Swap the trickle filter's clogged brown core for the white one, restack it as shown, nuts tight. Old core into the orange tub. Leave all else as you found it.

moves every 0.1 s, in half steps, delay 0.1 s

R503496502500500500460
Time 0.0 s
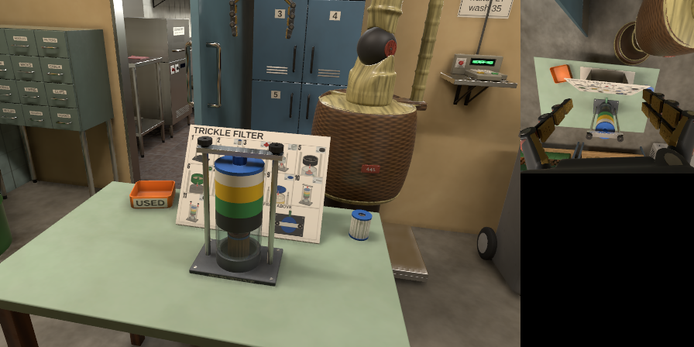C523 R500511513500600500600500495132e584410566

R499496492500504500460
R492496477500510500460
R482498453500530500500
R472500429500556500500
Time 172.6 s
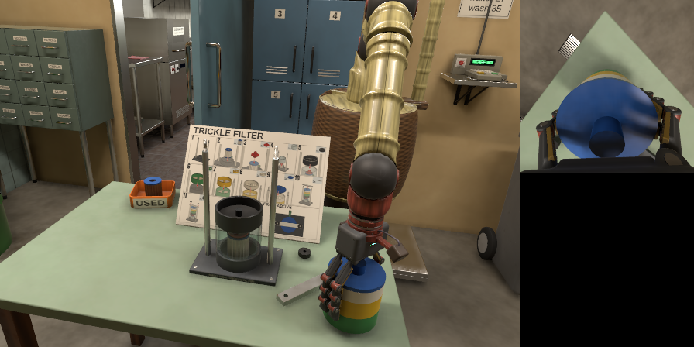C523 R551629397500600500417500444110e571491474

R500468500
R500462500
R499468502
hold
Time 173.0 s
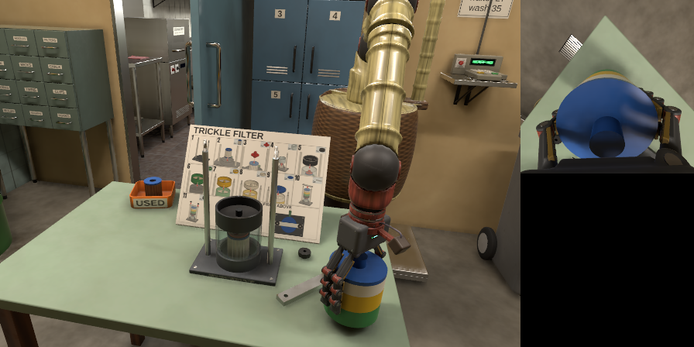C523 R551625397500600500417500444110e572487475

hold
R502494501
hold
hold
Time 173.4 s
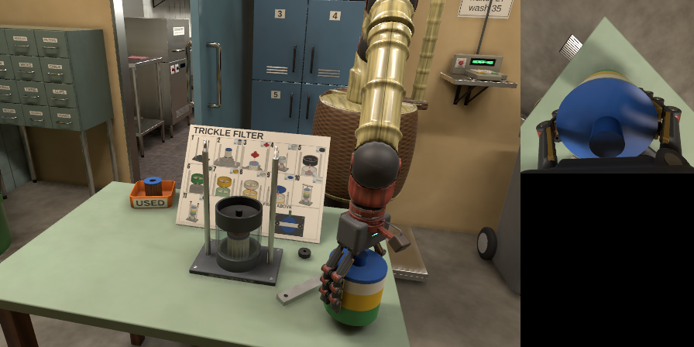C523 R551624397500600500417500444110e572487475

R500474503
R499454502
R492424501
R481404506
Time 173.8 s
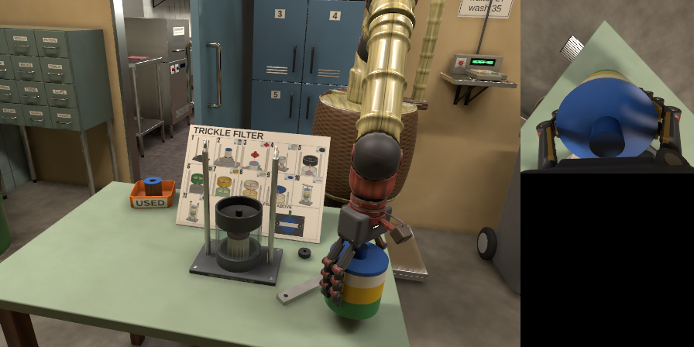C523 R551618397500600500417500444110e572483476

R464394509
R449400513
R432412516
R421422518
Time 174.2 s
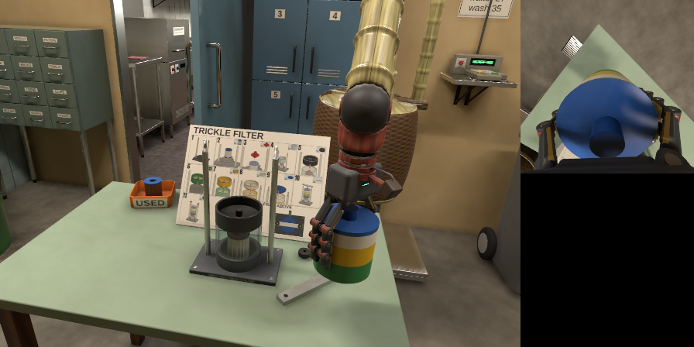C523 R542598399500600499417499444110e569470482

R411436518
R406446522
R402456524
R399462524
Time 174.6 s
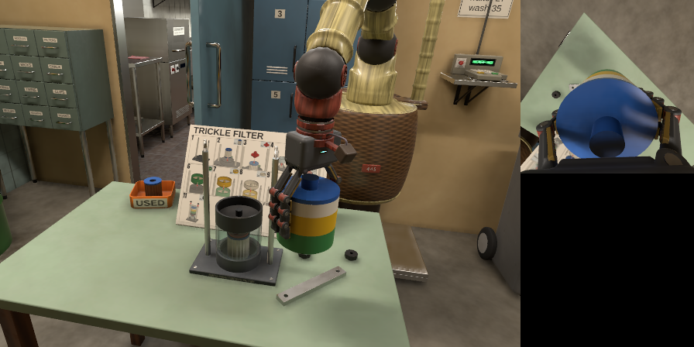C523 R522586404500600500418500443110e560465488

R399472524
R400478527
R403480540
R417486559
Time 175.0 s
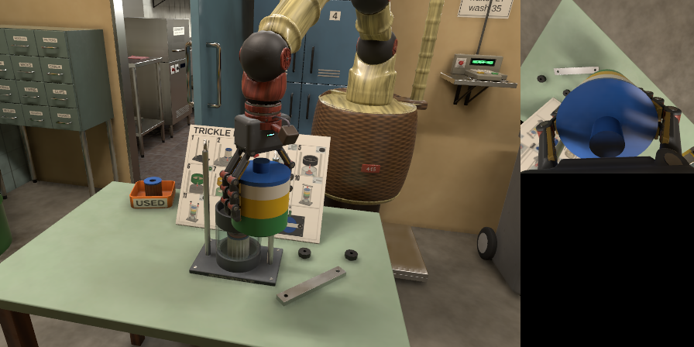C523 R500582409500600500418500443110e549467491

R443488580
R472490598
R499496602
R514502591
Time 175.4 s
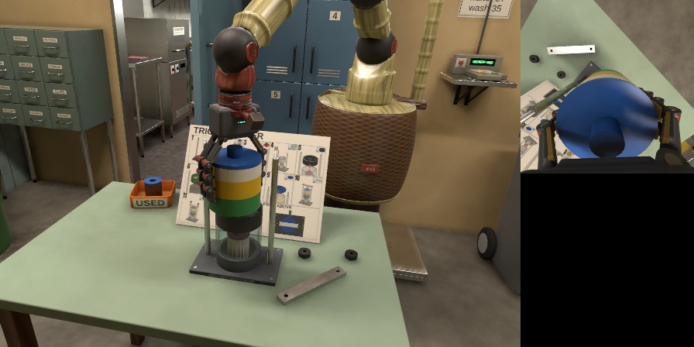C523 R488581427500600499417499444110e543461500

R515514562
R509522533
R504520512
R502512504
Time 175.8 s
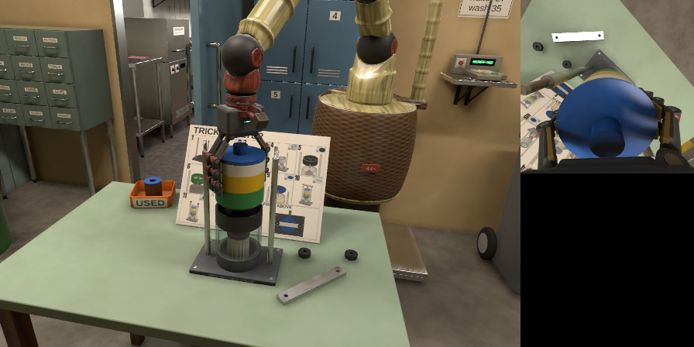C523 R490586439500600500417500444110e544455506

hold
R505492503
hold
hold
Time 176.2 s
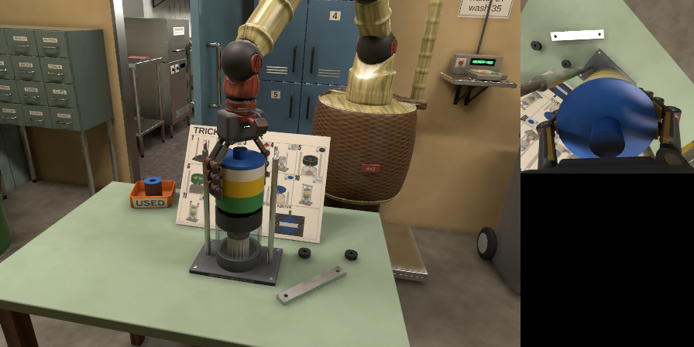C523 R490587439500600500417500444110e543456506

hold
hold
R502494501
hold
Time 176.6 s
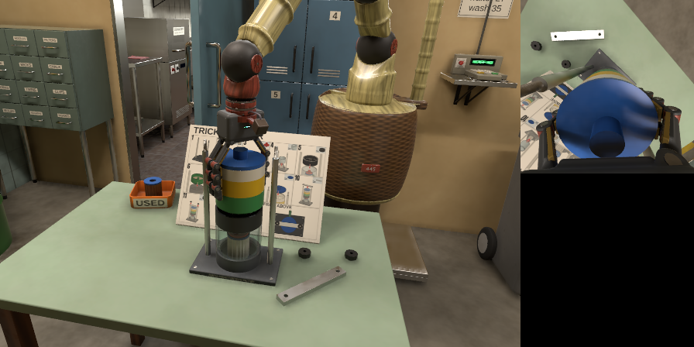C523 R490588438500600500417500444110e543456506

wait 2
R502496504
R501502506
R501506506
R500506503
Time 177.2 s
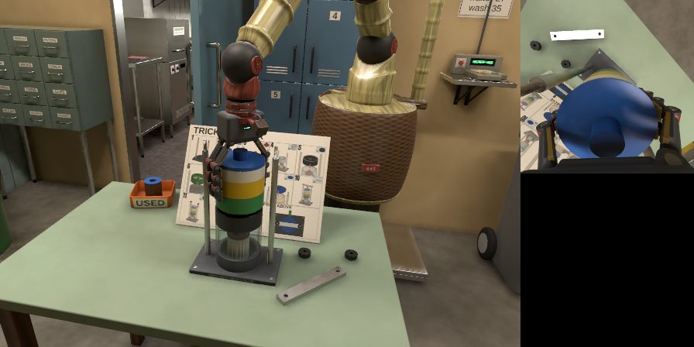C523 R490589439500600500417500444110e543457506

R502504501
R503502502
R503498502
hold
